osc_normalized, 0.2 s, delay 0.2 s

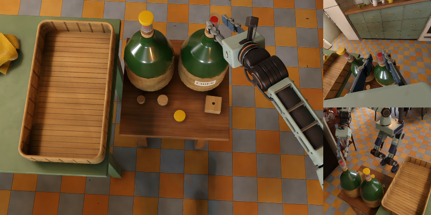R 752 223 452, 67 51 -54, 61 -79 0, 37. Camera 169 233 1432, 28 8 -96, 27 -96 0

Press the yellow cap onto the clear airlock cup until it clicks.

[-0.142, 0.029, -0.244, -0.002, 0.006, -0.043, 0.02]
